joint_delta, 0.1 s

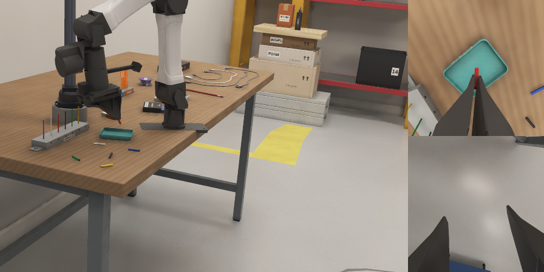R joints 1 24 76 79 89 -3, 401 -293 117, 2 2 -100, -7 100 2, 75. L joints 64 6 115 69 91 -2, 154 122 60, -6 17 -98, 91 40 1, 5. Camera 1537 -30 459, -92 26 -30, 25 96 8

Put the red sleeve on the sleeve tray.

L499500504498501498499
